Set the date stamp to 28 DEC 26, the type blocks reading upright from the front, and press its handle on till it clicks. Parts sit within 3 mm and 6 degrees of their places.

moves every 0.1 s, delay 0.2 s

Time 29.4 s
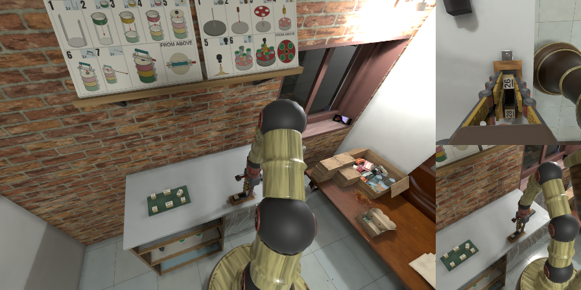C545 R542729384500600500533500405021e537567334

R500498499
R500498498
hold
hold
hold
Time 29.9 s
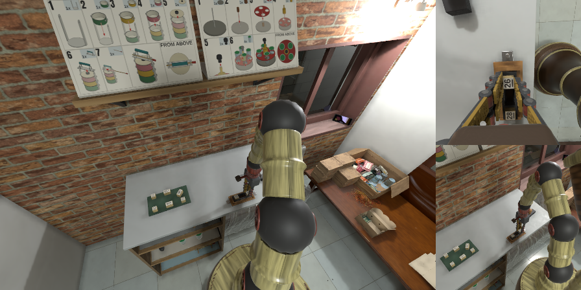C545 R542729384500600500532500405021e537567335

hold
R499499499500500500510
hold
hold
R500498498
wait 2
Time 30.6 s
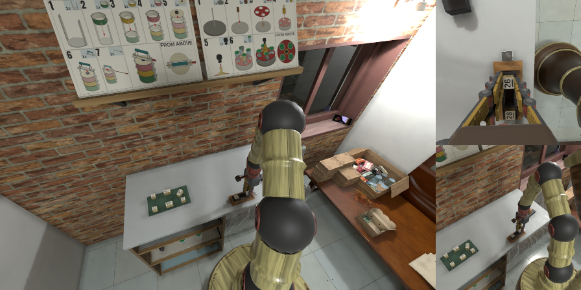C545 R542729384500600500532500405021e536567335

hold
hold
R500494499
R499489499
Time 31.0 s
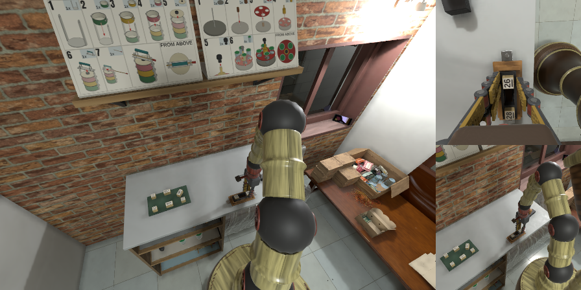C545 R542729383500600500532500405031e537567335

R495484499500499500500
R489482499500497500500
R477485500500494500500
R464490500500491500500
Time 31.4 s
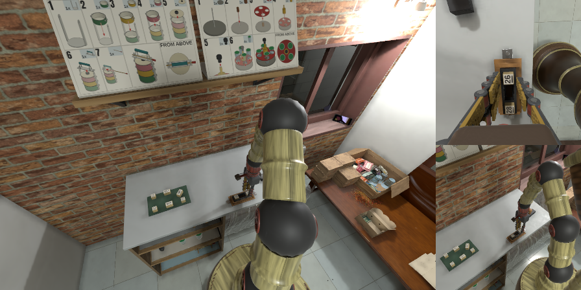C545 R540725383500600500534500406031e536565332

R452494500500488500500
R445497500500486500500
R441499500500485501500
R439499499500485501500
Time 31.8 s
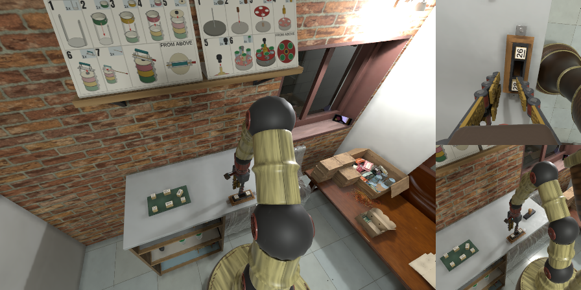C545 R524722384501600500547500412031e527562330

R439498499500485501500
R438498500500485501500
R438499500500484501500
R438499500500484501500
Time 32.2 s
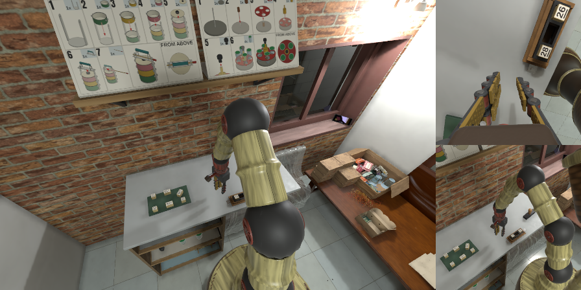C545 R498721384501600500565499424031e514563330

R439498500500485502500
R439498500500485502500
R440499500500485502500
R443500500500485501500
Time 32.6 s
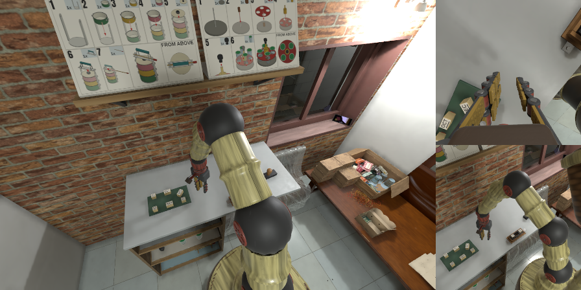C545 R472721385501600500581499441031e500566329

R450500501500487501500
R458500500500489501500
R470500500500492502500
R481500500500495502500
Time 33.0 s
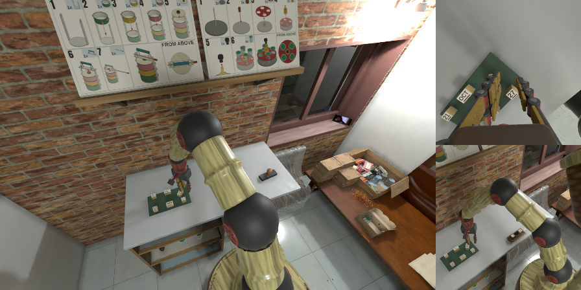C545 R449722385501600500591499459031e488571329

R492499501
R498499501500499501500
hold
hold
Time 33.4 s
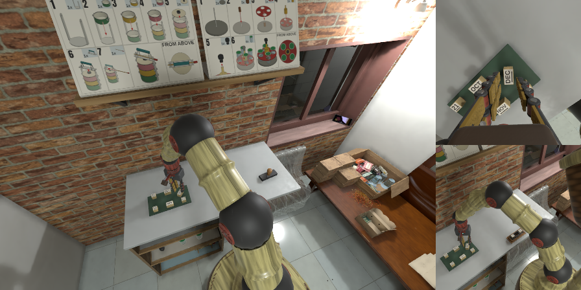C545 R442722385500600500594500465031e483573329

hold
hold
hold
R503498500
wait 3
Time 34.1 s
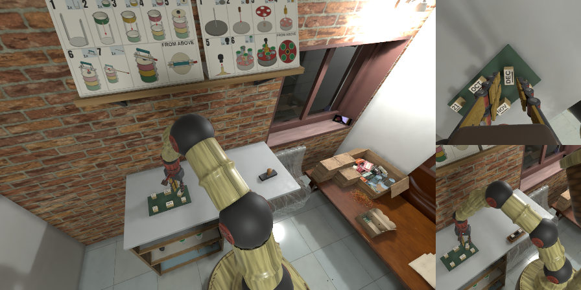C545 R442723385500600500594500465031e483574329

R501501500
R501503500
R501507499
R501509499
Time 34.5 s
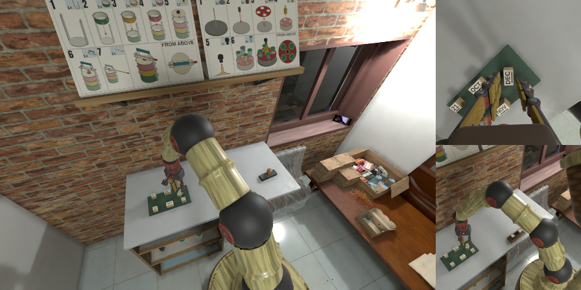C545 R442723386500600500594500465031e483574330

R502511499
R502511500
R501509500
R501504500
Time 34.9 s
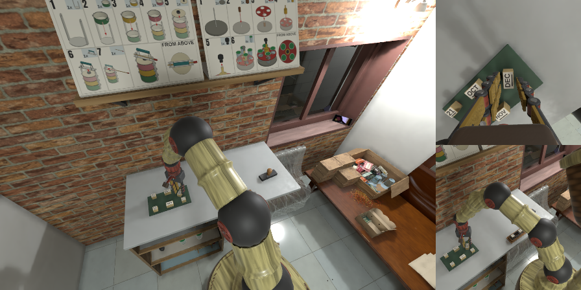C545 R442728385500600500594500465031e482576331

R501500500
hold
R502499499500500500485
hold
R501498500
hold
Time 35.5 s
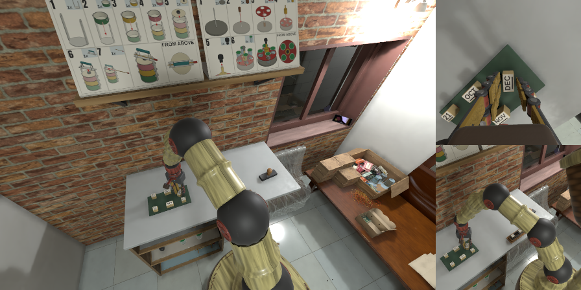C545 R442730385500600500594500465031e481578332

hold
hold
hold
hold
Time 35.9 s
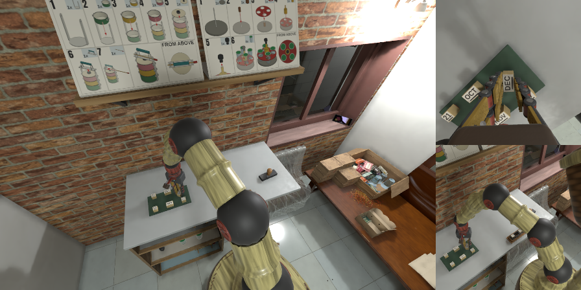C545 R442730385500600500594500465022e481578332

R501499499500500500493
R501499499500500500504
hold
hold
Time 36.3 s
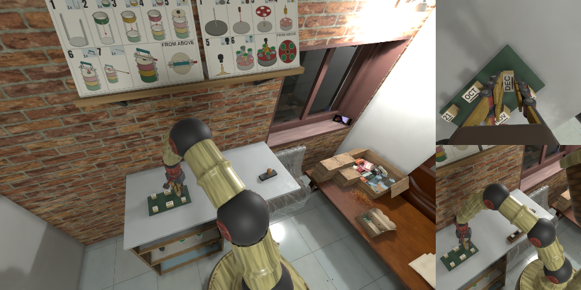C545 R442730385500600500594500465021e481578332

hold
hold
hold
hold
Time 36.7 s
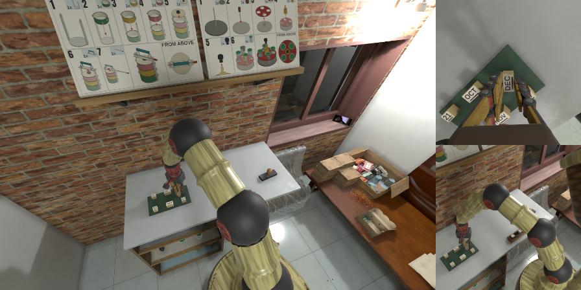C545 R442730385500600500594500465021e481578332

R502492500
R502484500
R502476500
R505475499500501500500
R514479499500504500500
R525486499499507500500
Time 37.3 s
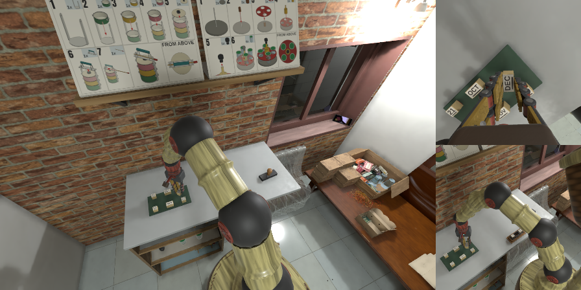C545 R442725385500600500594500465021e482575330

R538492499499510500500
R548496498500513500500
R555498497500514500500
R558499496500515499500
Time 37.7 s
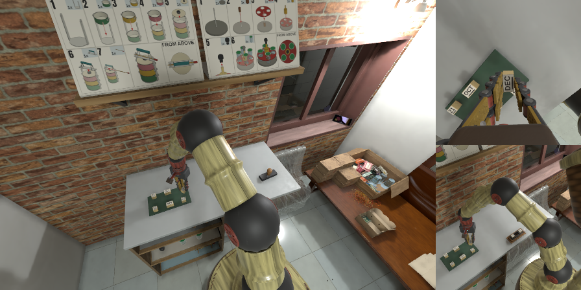C545 R452719385500600500590500456021e489569328

R560499496500516499500
R560499497500516499500
R560498497500516499500
R560499496500516499500
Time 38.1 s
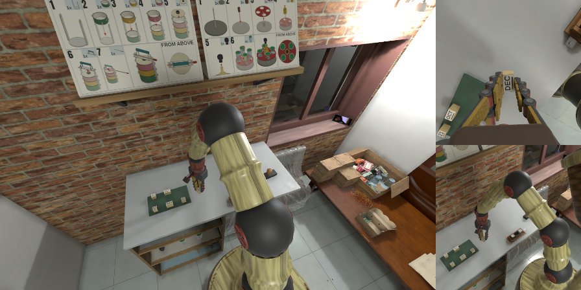C545 R475719384499600500578501437021e502564327

R560499496500516499500
R559499497500516499500
R558500497500516498500
R556502497500515498500
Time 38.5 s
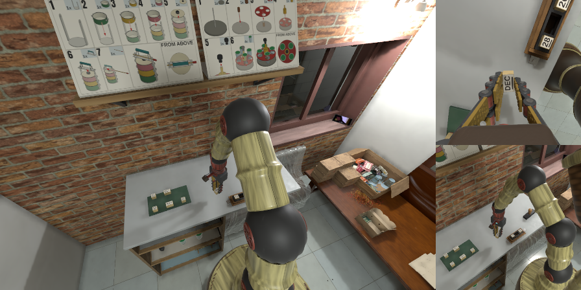C545 R501719382498600500561501421021e515561327

R549503497500513499500
R541504497500511499500
R530504497500508498500
R519504498500505498500
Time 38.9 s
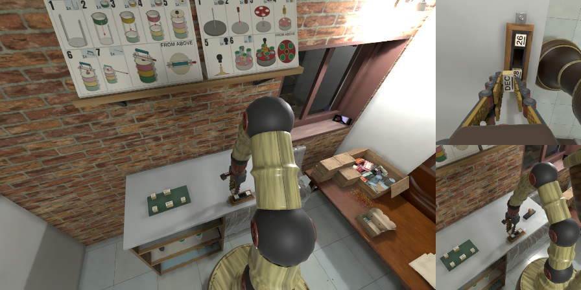C545 R524720381498600500542501409021e527561327

R509502499500503499500
R503501499
hold
hold
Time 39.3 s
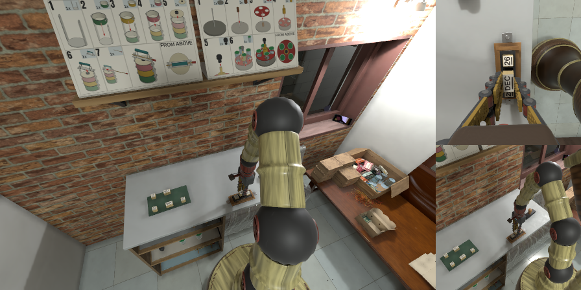C545 R533722381500600500533500406021e531562328

R500498499
hold
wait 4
R498498498
hold
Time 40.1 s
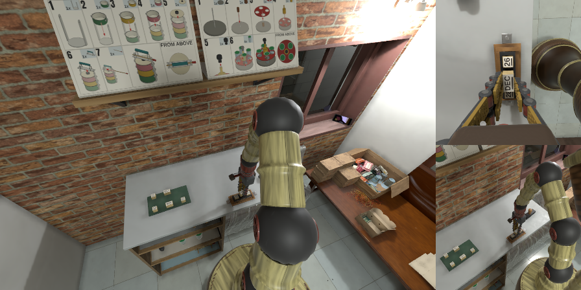C545 R533722381500600500533500406021e531562329

hold
hold
R500499499
R500501499
R500502499
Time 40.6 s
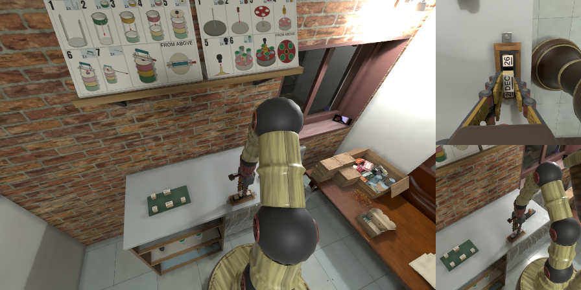C545 R533722381500600500533500406021e531562328

R500503499
R500503498
R500503498
R500503499
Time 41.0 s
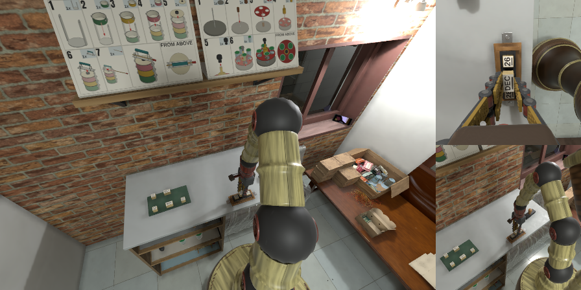C545 R533724381500600500533500406021e531563329

R500503499
R499503499
R499503499
R500504499
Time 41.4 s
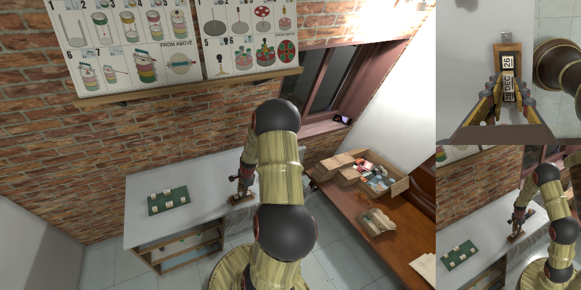C545 R533726381500600500533500406021e531564331

R500504499
R500503498
R500502498
R500502499
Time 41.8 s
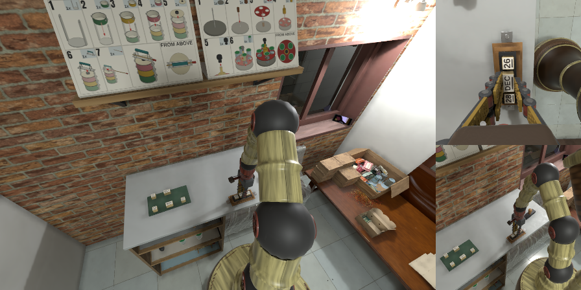C545 R533728381500600500533500406021e531566332

R500501499
R500498499
hold
hold
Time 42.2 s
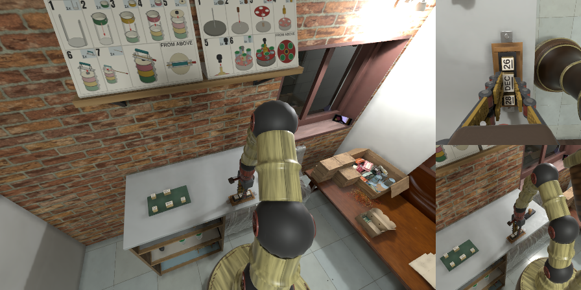C545 R533730381500600500533500406021e531567333

hold
hold
hold
R499499499500500500510
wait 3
R500498499
hold
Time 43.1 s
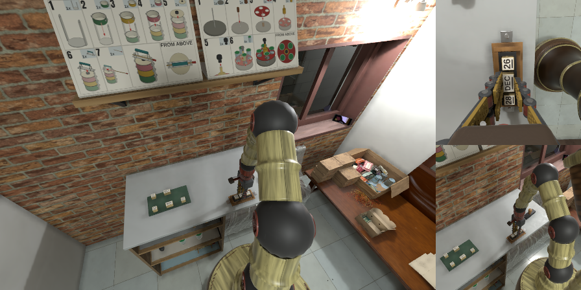C545 R533730381500600500533500406024e531567333

hold
hold
R500490499500500500529
R501481500
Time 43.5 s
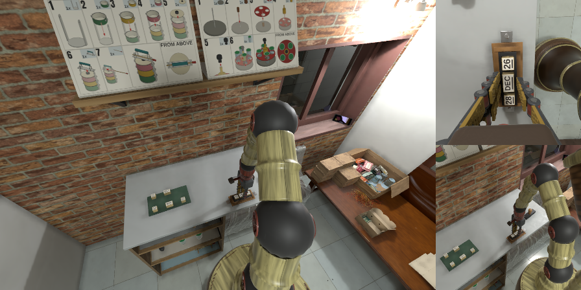C545 R533730381500600500533500406031e531567333

R507472504
R514470510
R523474519500499500500
R532483526500498500500
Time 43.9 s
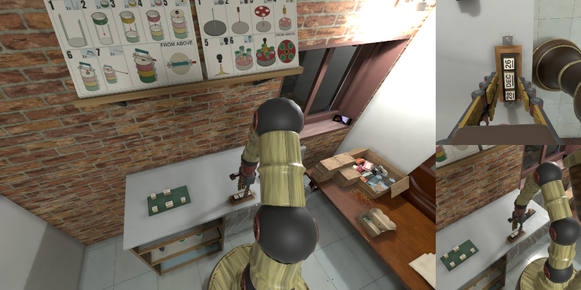C545 R535721382500600500533500406042e532563329

R538492532500497500500
R541497535500497499500
R542499535500497499500
R542498535501497499500
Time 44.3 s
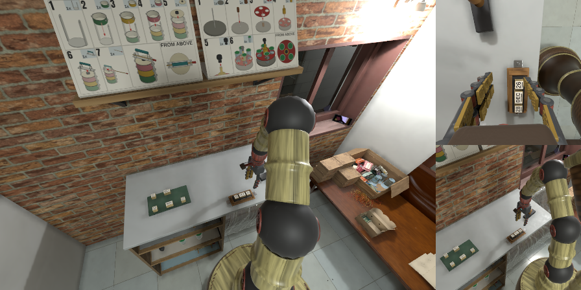C545 R549715395499600500536500407060e538562330

R542498534501497499500
R541498533501498499500
R536499529501498499500
R529500524501498499500
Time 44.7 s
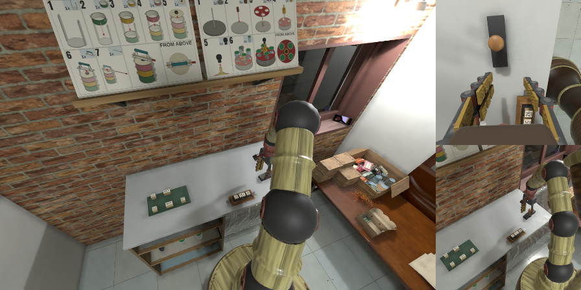C545 R567716410499600499540500408060e547570338

R520500517
R513499511501499499500
R507499505
hold
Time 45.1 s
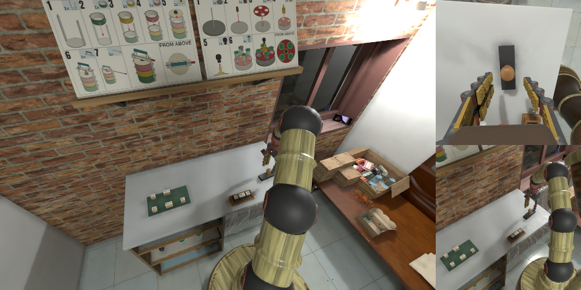C545 R578716419499600499542500409060e554577344

hold
hold
hold
R499502498
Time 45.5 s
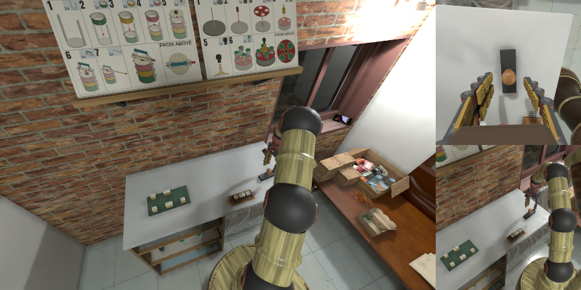C545 R580716421500600500543500410060e555578345

R499506498
R499512497
R499517498
R499522498
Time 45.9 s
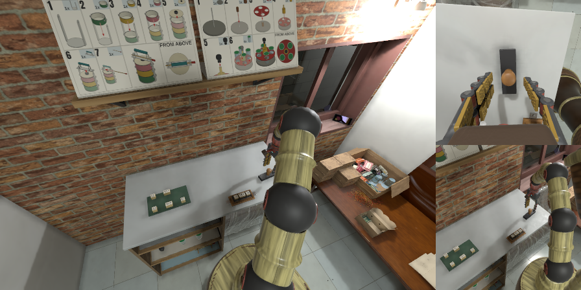C545 R579719421500600500543500410060e555579345

R499524498
R500525498
R500521499
R500514499
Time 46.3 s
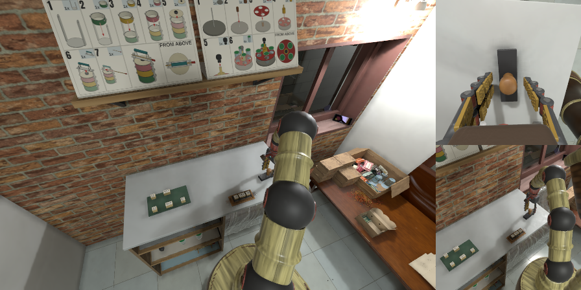C545 R579729420500600500543500410060e556585349

R500507499
R499502498
hold
hold
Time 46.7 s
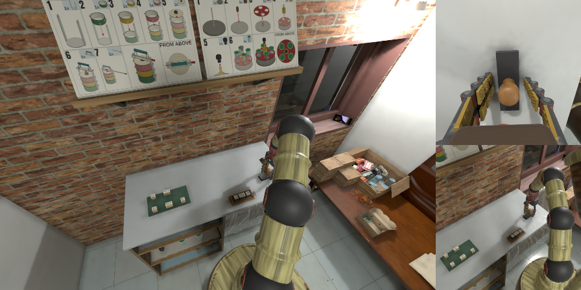C545 R579735420500600500543500410060e557589351

R500498499500501500469
hold
hold
hold
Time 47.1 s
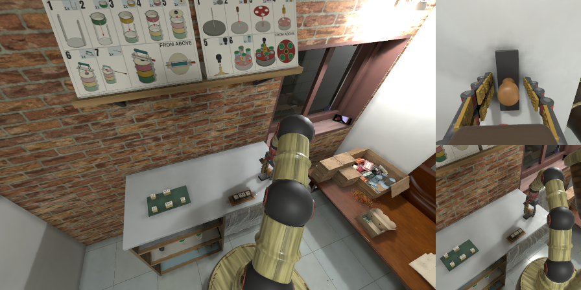C545 R579735420500600500542500409060e557589351

R500498498
hold
hold
hold
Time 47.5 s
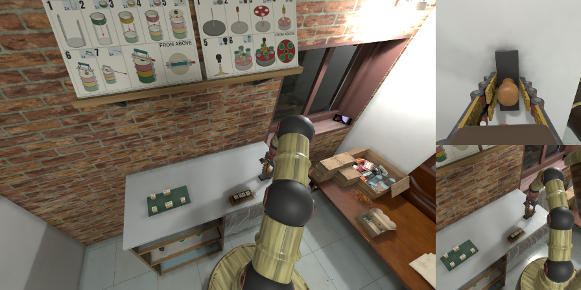C545 R579736420500600500542500409040e557589351

hold
hold
hold
hold
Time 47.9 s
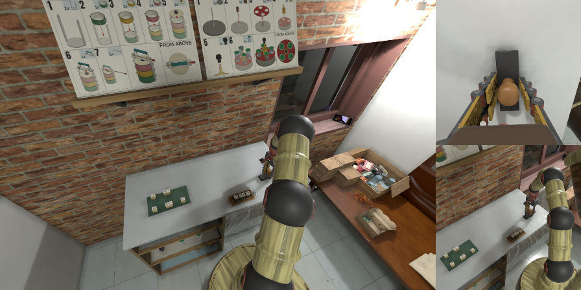C545 R579735420500600500542500409039e557589351

R500490499
R499480498
R497470497
R493467493
R484472486500501500500
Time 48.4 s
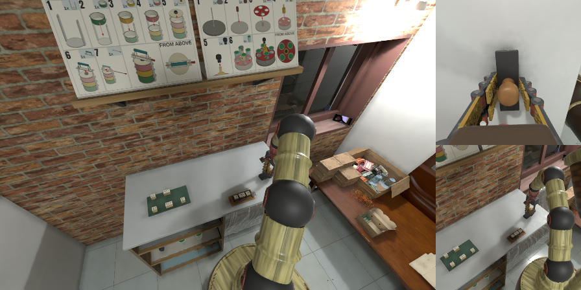C545 R579732420500600500542500409039e556587350

R474481477
R464490469500502500500
R458496464500503501500
R454498460499503501500
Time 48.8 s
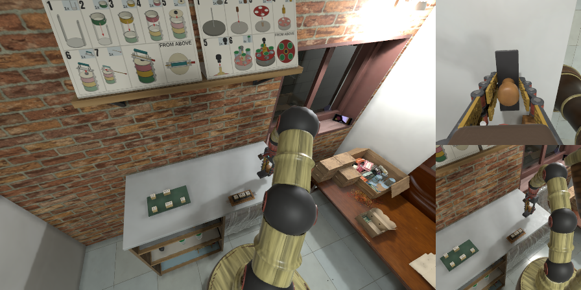C545 R573721415500600501541500409039e551577343

R454499459499502501500
R454500459499502501500
R455502460499503501500
R460504465
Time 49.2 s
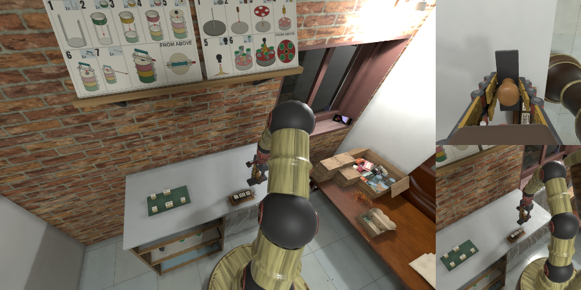C545 R554721399501600501537501407039e542568335

R467506471500502501500
R477506479500502501500
R485506486
R492503493
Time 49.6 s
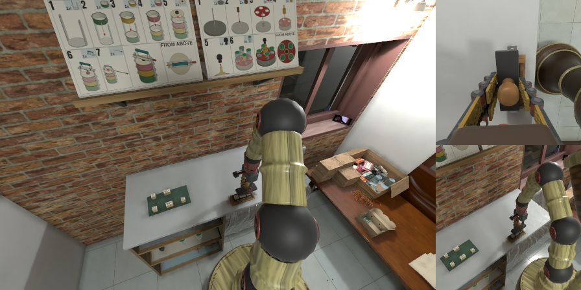C545 R537723384501600501534501406039e533564330

R496501497
hold
hold
hold
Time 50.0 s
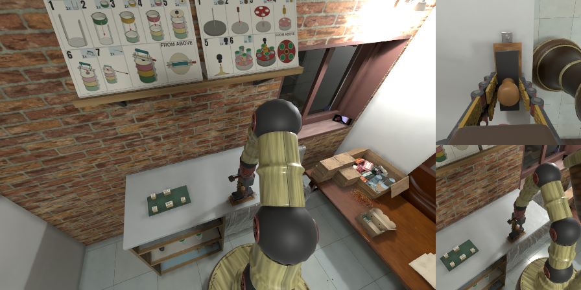C545 R533725381500600500533500406039e531564329

R500500499500501500500
R500502498
R500504498
R500505499
R500505499
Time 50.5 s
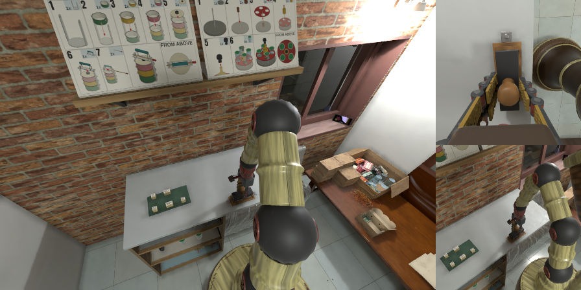C545 R533726381500600500533500405039e531565330

R500504499
R500504498
R500505498
R500506498
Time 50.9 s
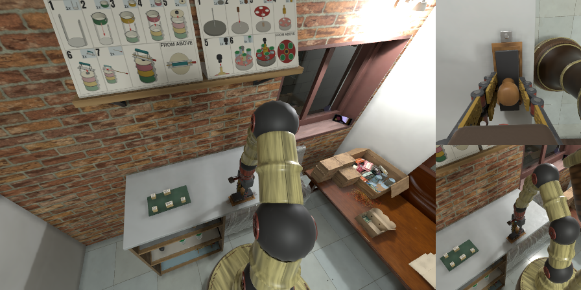C545 R533729381500600500533500405039e531566332

R500508498
R500510498
R500511498
hold
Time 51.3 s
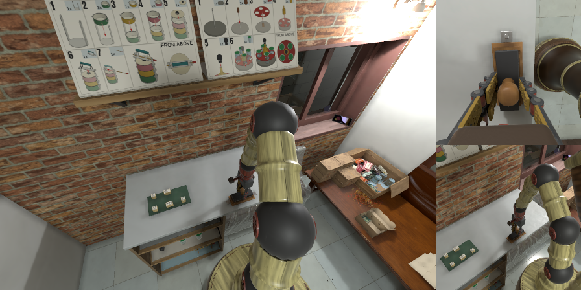C545 R533729381500600500533500405039e531567334

hold
R500508498
R500505498
R500502498
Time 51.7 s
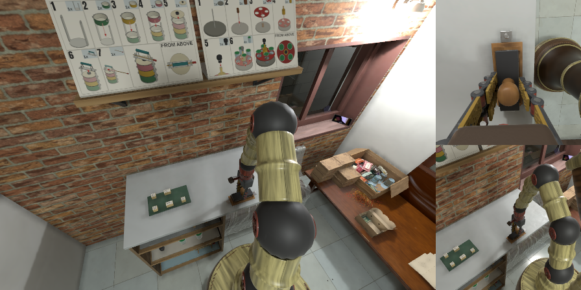C544 R533729382500600500533500405039e531567335

R500499498
R500497498
R500495498
hold
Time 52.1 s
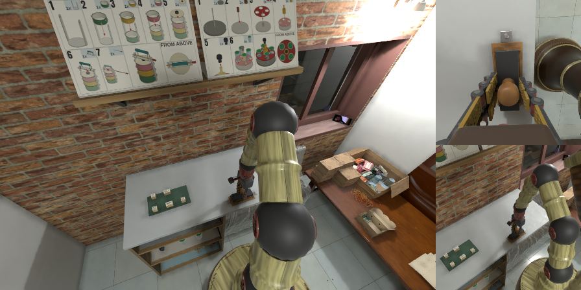C545 R533729381500600500533500405039e531567333

hold
hold
hold
hold
R500500499
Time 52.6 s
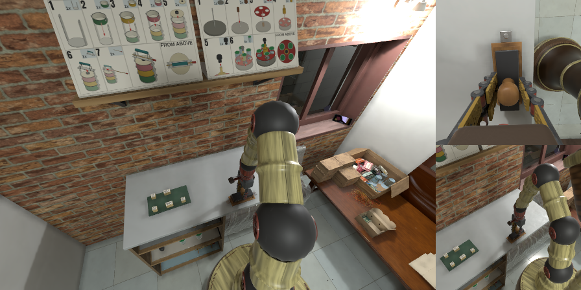C545 R533729380500600500533500405039e531566332

R500502499500500500521
R500502499
hold
hold
hold
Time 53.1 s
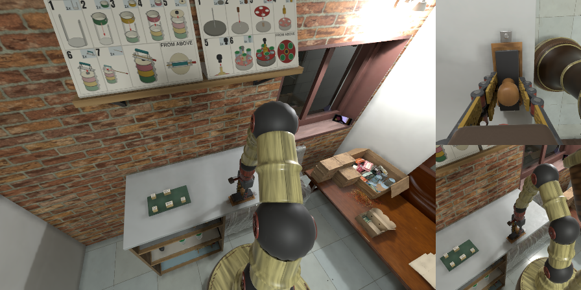C545 R533729381500600500532500405039e531567332

hold
hold
hold
R500497499
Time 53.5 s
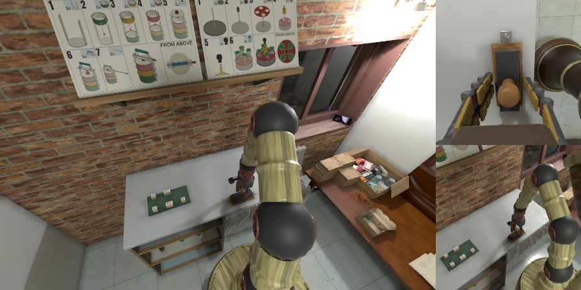C545 R533730380500600500533500405060e531567332

R500492499
R500486498
R499475498
R499465499
R500457499
